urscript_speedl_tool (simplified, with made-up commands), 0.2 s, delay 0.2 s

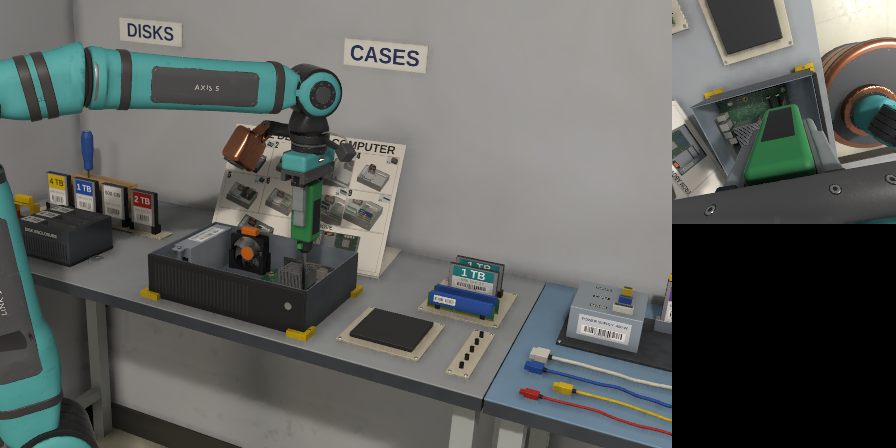R -32 424 1274, 0 100 0, -47 0 -89, 42. Base. Camera 1430, 2 32 95, 100 -5 0

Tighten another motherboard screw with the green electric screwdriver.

speedl(in_tool([0.000, 0.000, 0.000, 0.00, 0.00, 0.00]), a=5)
rq_move(181)
set_base([0.000, 0.000, 0.00])
